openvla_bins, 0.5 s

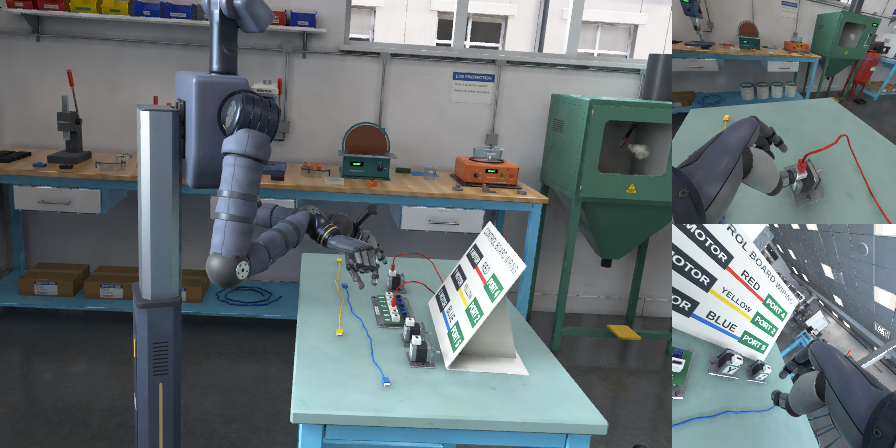R 78 144 1616, 26 96 -12, 83 -29 -47, 9, tips 15 29 125, 16 64 126, 6 44 74, -10 40 66, -21 39 60. L 146 104 2013, 63 73 27, 2 33 -94, 15, tips 15 -27 124, 15 -69 125, 7 -44 68, -10 -41 61, -22 -40 55. Base. Camera 679, 6 -97 -24

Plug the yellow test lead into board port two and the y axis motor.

128 128 128 128 128 128 25 128 128 128 128 128 128 128 128 128 128 128 128 128 128 128 69 90 174 140 135 154 39 128 128 128 129 128 128 127 129 131 128 128 130 128 128 129 128 128 128
